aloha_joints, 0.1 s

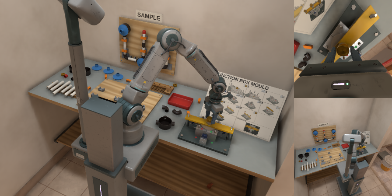R joints 20 32 -36 112 26 45 -27, 367 -347 967, -1 0 -100, -69 -72 1, 47. Torso joints 559. Base. Camera -770 -467 1868, 74 33 -58, 43 -90 4
[0.344, 0.557, -0.634, 1.955, 0.453, 0.779, -0.468, 0.43, 0.559, 0.000, 0.000, 0.000]

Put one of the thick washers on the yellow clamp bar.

[0.335, 0.542, -0.644, 1.950, 0.439, 0.797, -0.458, 0.49, 0.559, 0.000, 0.000, 0.000]
